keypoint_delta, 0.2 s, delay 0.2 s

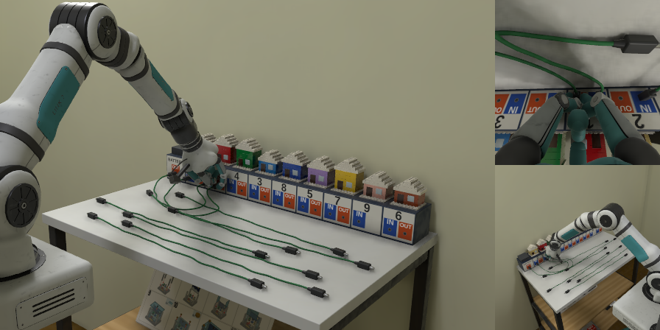R -79 473 1514, 37 83 42, 1 -45 89, 16, tips 0 14 126, -13 9 109, 9 5 142, 15 -19 83, -9 -9 145. Base. Camera 504, 0 27 96, 100 -2 0

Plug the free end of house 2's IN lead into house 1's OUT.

R501501500500507485500492515t500514476i493497485m509514501r498502510l487498500 B500500500
